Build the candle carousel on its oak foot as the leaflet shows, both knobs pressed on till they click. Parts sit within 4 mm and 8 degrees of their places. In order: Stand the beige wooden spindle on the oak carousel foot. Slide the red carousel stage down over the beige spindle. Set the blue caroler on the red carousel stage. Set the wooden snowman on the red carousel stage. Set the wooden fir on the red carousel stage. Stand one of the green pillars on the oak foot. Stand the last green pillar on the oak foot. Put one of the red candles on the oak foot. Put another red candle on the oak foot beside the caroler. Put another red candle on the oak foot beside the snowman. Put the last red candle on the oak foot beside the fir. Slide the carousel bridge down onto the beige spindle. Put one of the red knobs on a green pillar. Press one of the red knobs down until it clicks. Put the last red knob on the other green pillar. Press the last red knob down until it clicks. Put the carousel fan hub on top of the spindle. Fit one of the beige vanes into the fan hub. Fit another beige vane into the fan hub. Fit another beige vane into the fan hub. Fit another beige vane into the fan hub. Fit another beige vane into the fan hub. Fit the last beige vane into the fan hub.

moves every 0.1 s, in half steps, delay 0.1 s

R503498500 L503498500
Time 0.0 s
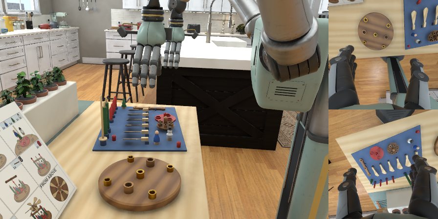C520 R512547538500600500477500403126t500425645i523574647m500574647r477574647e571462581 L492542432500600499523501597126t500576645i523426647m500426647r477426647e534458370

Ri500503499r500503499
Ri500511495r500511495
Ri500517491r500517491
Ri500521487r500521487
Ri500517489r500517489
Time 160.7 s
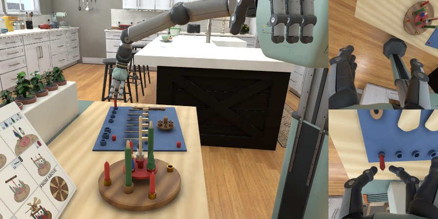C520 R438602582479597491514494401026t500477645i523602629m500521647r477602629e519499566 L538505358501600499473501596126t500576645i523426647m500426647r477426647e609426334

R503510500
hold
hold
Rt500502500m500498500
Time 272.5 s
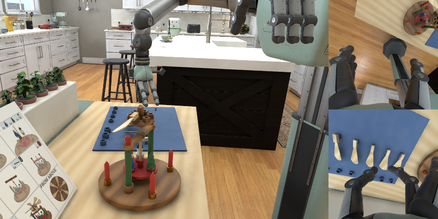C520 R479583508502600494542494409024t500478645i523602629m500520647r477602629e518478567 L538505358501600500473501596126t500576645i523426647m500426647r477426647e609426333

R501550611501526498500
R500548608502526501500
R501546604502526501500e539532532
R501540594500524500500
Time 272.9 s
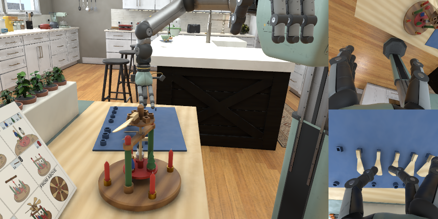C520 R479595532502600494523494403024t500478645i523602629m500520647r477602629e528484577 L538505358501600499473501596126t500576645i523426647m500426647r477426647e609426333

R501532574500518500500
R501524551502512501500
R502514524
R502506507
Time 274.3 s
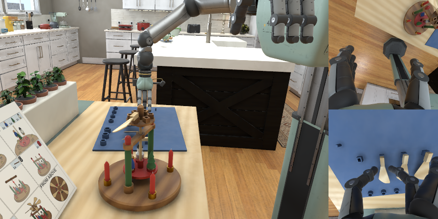C520 R478605553500600494506494400024t500478645i523602629m500520647r477602629e533489581 L538505358501600499473501596126t500576645i523426647m500426647r477426647e609426333

hold
R501512498
R501526498
R501530498
R501528498
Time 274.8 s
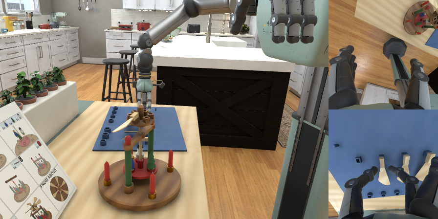C520 R478608552500600494506494400024t500478645i523602629m500520647r477602629e531490579 L538505358501600499473501596126t500576645i523426647m500426647r477426647e609426333

R503516500
R503504500
hold
hold
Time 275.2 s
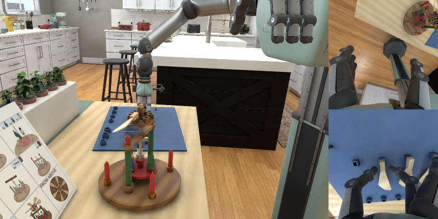C520 R478612552500600494506494400024t500478645i523602629m500520647r477602629e530492578 L538505358501600499473501596126t500576645i523426647m500426647r477426647e609426333

Rt500502500m500498500
Rt500503499i500499501m500495498r500499501
Rt500502500i500501500m500499500r500500501
hold
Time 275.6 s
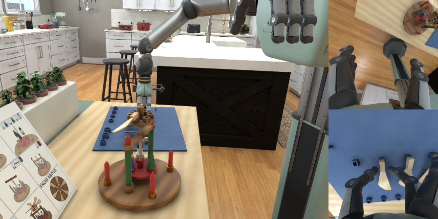C520 R478612552500600494506494400020t500480645i523602629m500517646r477602629e530492578 L538505358501600499473501596126t500576645i523426647m500426647r477426647e609426333

hold
R503502500498502499500
R503504502t500502500m500498500
Rt500505500i500501499m500495500
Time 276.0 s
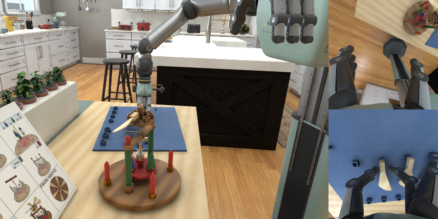C520 R478613552501600494505494400020t500480645i523601630m500518647r477602629e530492578 L538505358501600499473501596126t500576645i523426647m500426647r477426647e609426333

Rt500505500
Rt500505500m500495500
Rt500505500m500495500
R501498498t500505500m500495500
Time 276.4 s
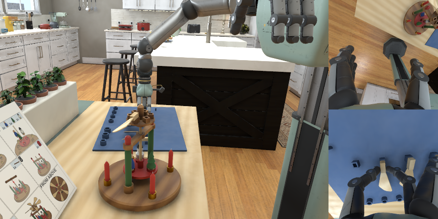C520 R478613553501600493505493400010t500485645i523601631m500513647r477602629e530492578 L538505358501600499473501596126t500576645i523426647m500426647r477426647e609426333

Rt500505498m500491496
Rt500516492i500499501m500475486r500496503
Rt500526484i500496503m500461473r500494505
Rt500529482i500493506m500459470r500494505
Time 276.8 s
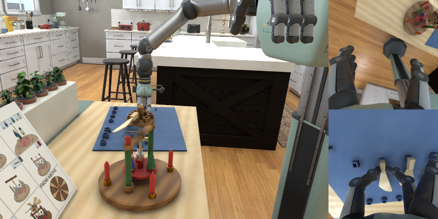C520 R478613553501600494505493400006t500487645i523600631m500511646r477600631e530492578 L538505358501600499473501596126t500576645i523426647m500426647r477426647e609426333

Ri500493505m500459470r500494505
Rt500527484i500494505r500494505
Ri500493505r500493505
Ri500493504m500458470r500493504
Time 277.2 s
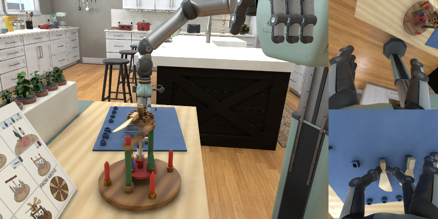C520 R478613553501600494505494400005t500488644i523593637m500511646r477594637e530492578 L538505358501600499473501596126t500576645i523426647m500426647r477426647e609426333

Ri500496503r500496503
R503494500i500497502r500495503
R503480500i500496502r500495503
R501464498i500499500r500498501
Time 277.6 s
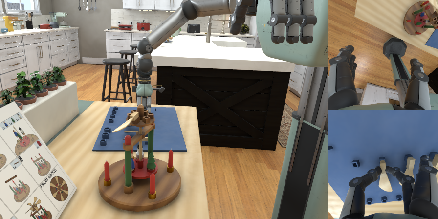C520 R478613553501600494505494400005t500488644i523587641m500511646r477587641e530492578 L538505358501600499473501596126t500576645i523426647m500426647r477426647e609426333

R501444498i500499500r500498501
R502426497i500498501r500498501
R502404491i500496502e527468518
R502390484500496500500e521466516
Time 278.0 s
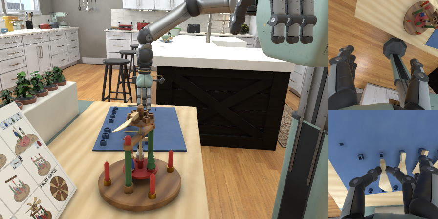C520 R478602552501600493505493400005t500488644i523585642m500511646r477584643e534488582 L538505358501600499473501596126t500576645i523426647m500426647r477426647e609426333

R503384472500478500500
R506388459500460500500i500497501r500498501
R506402439500452500500
R508412420500450497500i500497501
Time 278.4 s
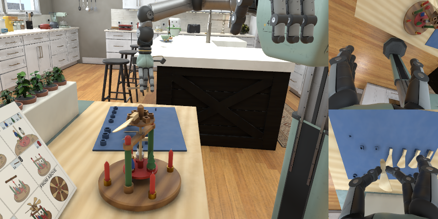C520 R479575545501600493525493403005t500488644i523580644m500511646r477582644e538482585 L538505358501600499473501596126t500576645i523426647m500426647r477426647e609426333

R509434403500450497500
R509454389498450499500e446458456
R513468384498452499500e440452444
R513472384498452499500e438448433
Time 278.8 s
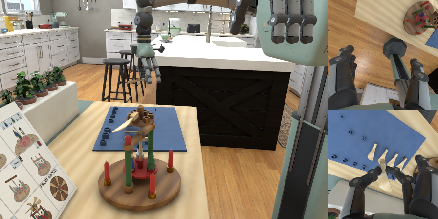C520 R480563524504600493559492420005t500488644i523578645m500511646r477581644e530476578 L538505358501600499473501596126t500576645i523426647m500426647r477426647e608426333

R515478385498452499500e439456425
R512476386498452499500e441466422
R512478386498452499500e443472416
R513478384498452499500e448470410
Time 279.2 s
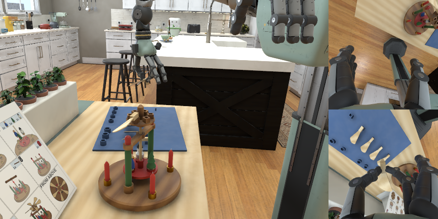C520 R483558499507600495584492446005t500488644i523578645m500511646r477581644e517466563 L538505358501600499473501596126t500576645i523426647m500426647r477426647e609426333

R513476384498452499500
R511476383498452499500
R513476384498450499500e469462389
R513476384498452499500e480456384
